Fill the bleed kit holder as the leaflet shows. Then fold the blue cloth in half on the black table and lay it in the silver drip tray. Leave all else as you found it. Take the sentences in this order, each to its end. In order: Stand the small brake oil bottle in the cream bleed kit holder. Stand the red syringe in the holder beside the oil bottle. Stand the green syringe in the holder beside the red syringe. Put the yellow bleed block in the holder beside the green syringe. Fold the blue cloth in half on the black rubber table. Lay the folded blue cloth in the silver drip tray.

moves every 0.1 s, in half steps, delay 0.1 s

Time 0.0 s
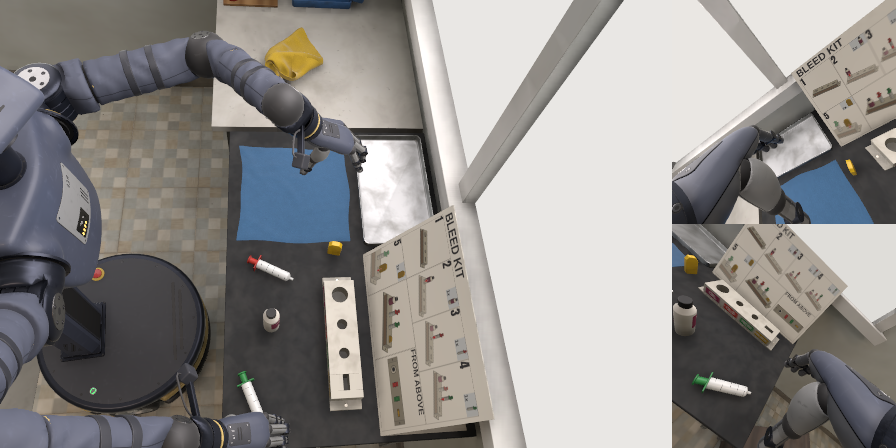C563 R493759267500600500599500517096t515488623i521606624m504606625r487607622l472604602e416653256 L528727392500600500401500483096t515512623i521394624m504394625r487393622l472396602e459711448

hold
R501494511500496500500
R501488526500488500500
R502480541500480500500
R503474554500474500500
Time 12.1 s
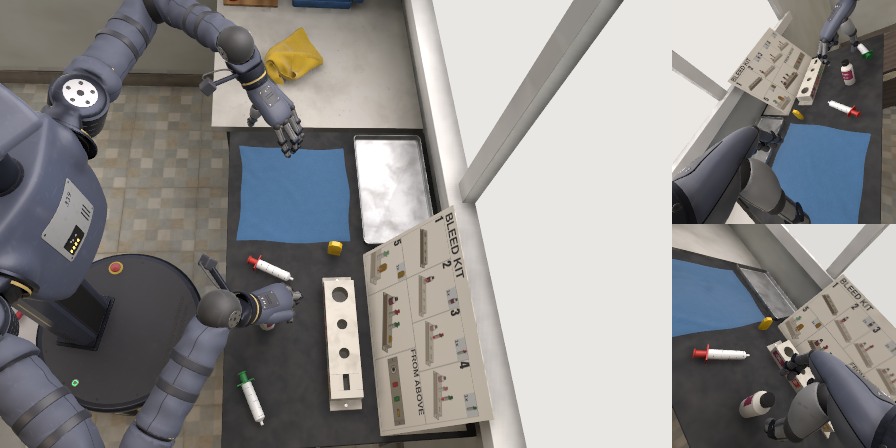C563 R500764326499600500587500549061t515510624i524585625m506587625r490540566l479539560e442732244 L494743421500600500422500563096t515512623i521394624m504394625r487393622l472396602e422718491

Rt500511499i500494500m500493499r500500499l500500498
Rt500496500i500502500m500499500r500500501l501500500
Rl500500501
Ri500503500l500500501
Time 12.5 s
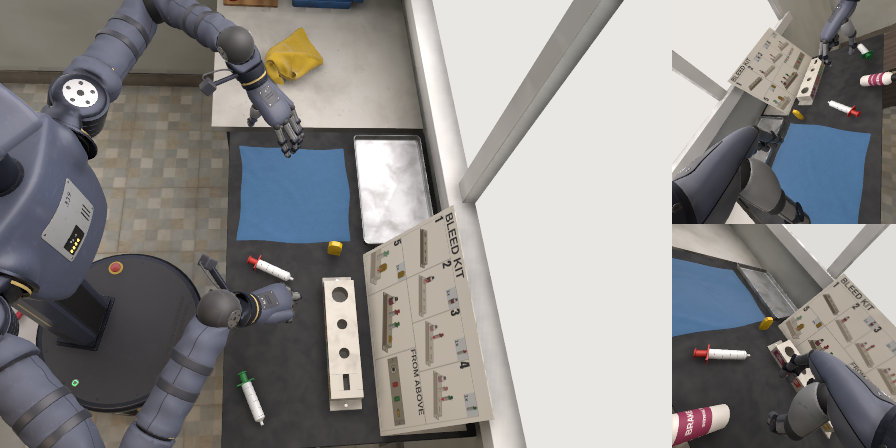C563 R500764326500600500587500549053t515514624i524582625m506582625r490540566l479539559e442732244 L494743421500600500422500563096t515512623i521394624m504394625r487393622l472396602e422718491

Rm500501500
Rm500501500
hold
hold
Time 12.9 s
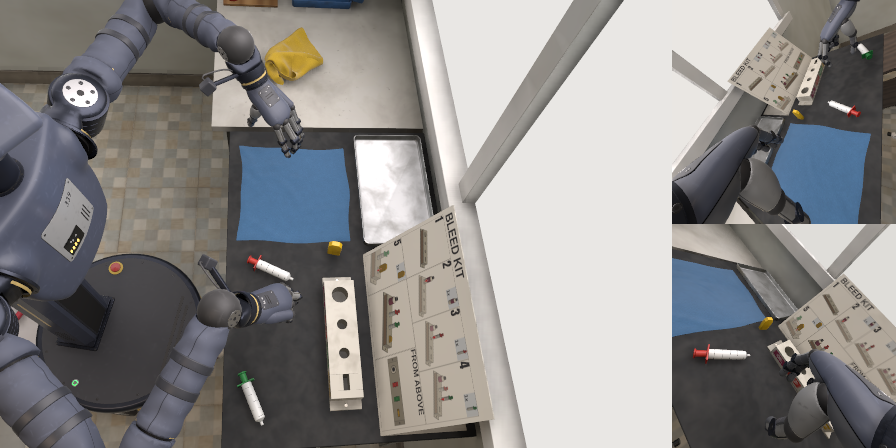C563 R500764326500600500587500549059t515510624i524584625m506584625r490540566l478539560e442732244 L494743421500600500422500563096t515512623i521394624m504394625r487393622l472396602e422718491

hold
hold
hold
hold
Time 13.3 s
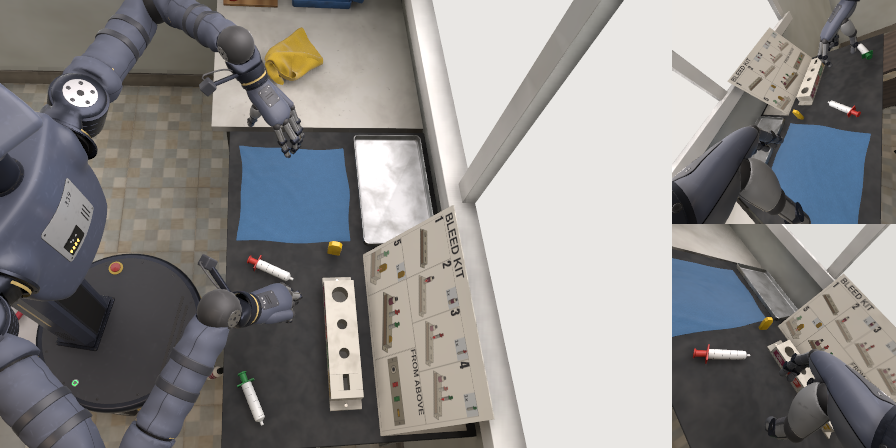C563 R500764326500600500587500549060t515509624i524584625m506584625r490540566l478539560e442732244 L494743421500600500422500563096t515512623i521394624m504394625r487393622l472396602e422718491

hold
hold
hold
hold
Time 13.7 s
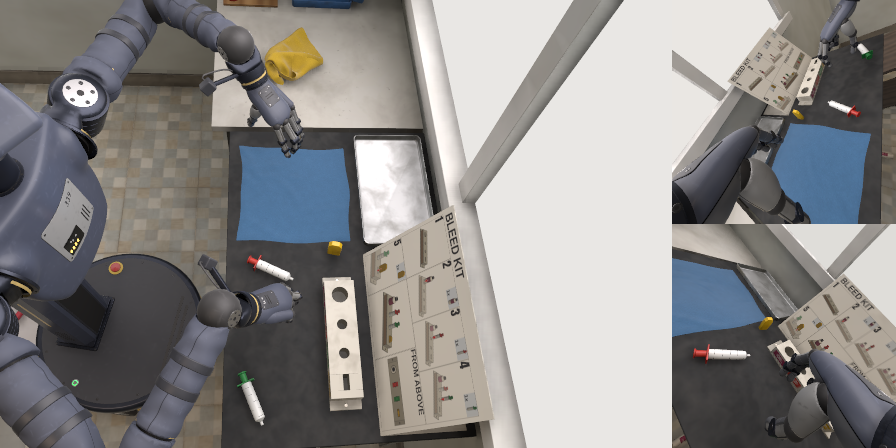C563 R500764326500600500587500549060t515509624i524584625m506584625r490540566l478539560e442732244 L494743421500600500422500563096t515512623i521394624m504394625r487393622l472396602e422718491

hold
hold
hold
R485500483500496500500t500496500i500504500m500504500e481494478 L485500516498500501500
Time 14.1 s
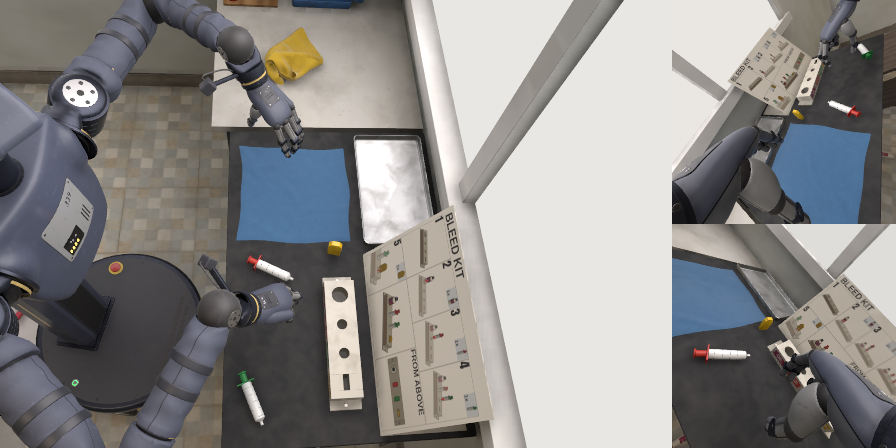C563 R500764326500600500587500549060t515509624i524584625m506584625r490540566l478539560e442732244 L494743421500600500422500563096t515512623i521394624m504394625r487393622l472396602e422718491

R469500462500494500500e461490461 L471502536497500504500
R453498443500492500500 L454502553496502506500
R442498430500490500500 L441504563494502510500
R437500424500488500500 L438504569494502510500e397458502
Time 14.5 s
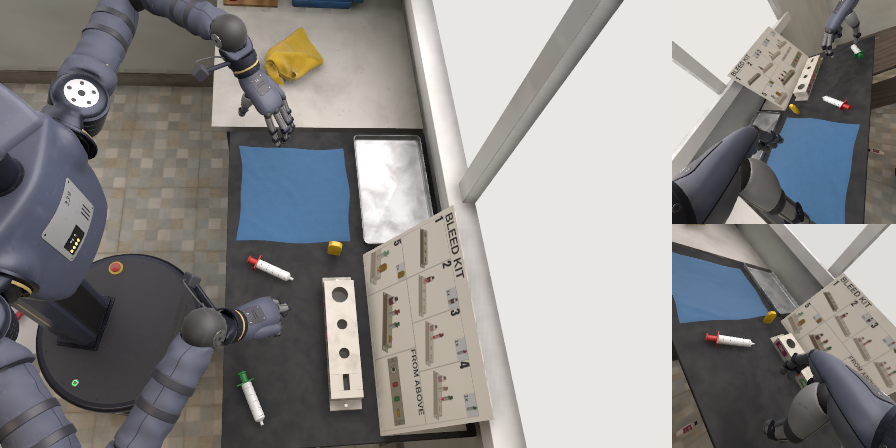C563 R492764317500600500584500554067t515506624i524588625m506588625r490540566l478539560e434731237 L486744430496600497423499564096t515512623i521394624m504394625r487393622l472396602e411713494

R434502421500488500500 L436506575494502512500
R435502418501488502500 L435506577493500512500
R435500418501488502500 L436506579493500512500
R433500419500488500500 L435506577493502512500
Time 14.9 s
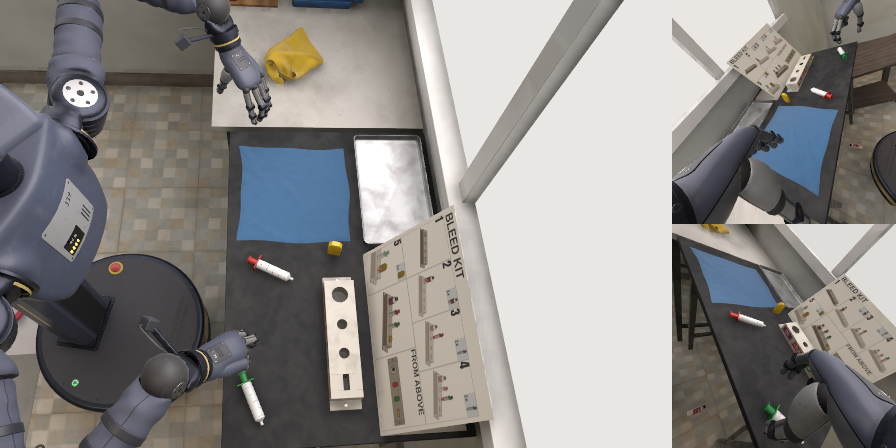C563 R476764297500600501578500562067t515506624i524588625m506588625r490540566l478539560e405726221 L470745449487599491424495564096t515512623i521394624m504394625r487393622l472396602e384703492

R434502421498488501500 L435506577494502512500
R433508423499488503500 L435506577494502512500
R433518428501486502500 L435508577493502512500
R434542445501482502500 L434512576493502512500
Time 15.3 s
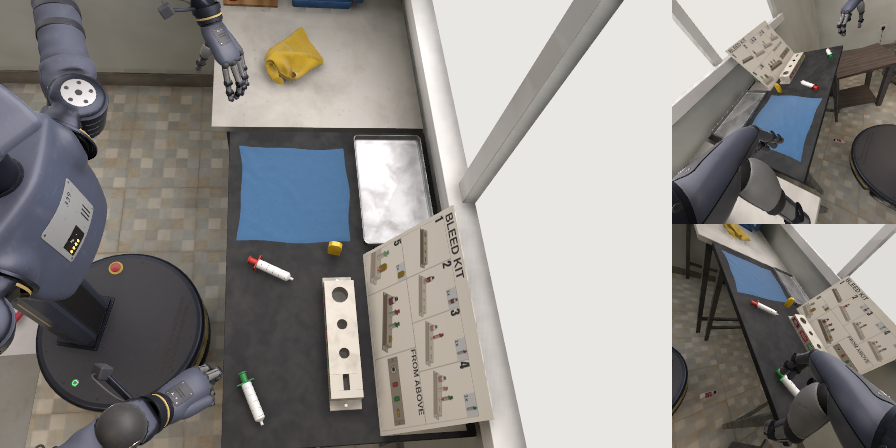C563 R462765282500600500573500568067t515506624i524588625m506588625r490540566l478539560e385719218 L457747464479597487425493566096t515512623i521394624m504394625r487393622l472396602e373701489

R438568467500480500500 L433518574494502512500
R447584492500480500500 L433526569495502513500
R457592507498480501500 L432534566495502513500
R468596522498480501500 L432540561494502512500
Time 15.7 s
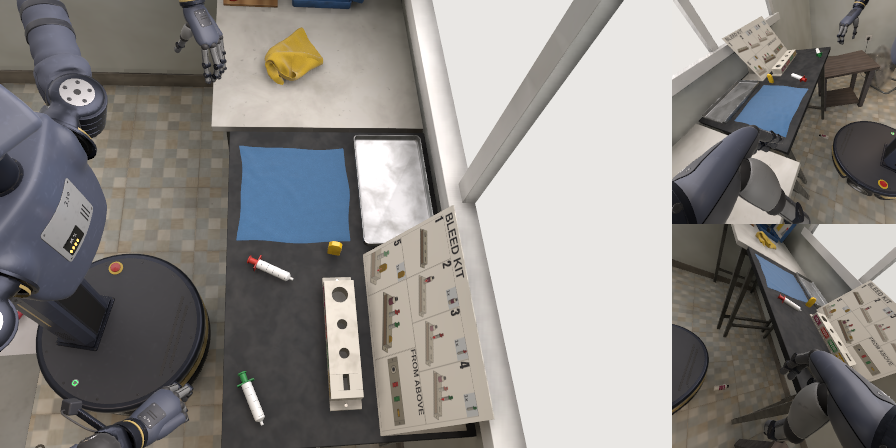C563 R448783277500600500561500579067t515506624i524588625m506588625r490540566l478539560e370712219 L439752481470594482427490567096t515512623i521394624m504394625r487393622l472396602e364701485

R478596533500482500500 L432544557494502512500
R488594541500482500500 L432548557494502512500
R493592545500484500500 L431550555494502512500
R495588546500486500500 L435548551496502511500
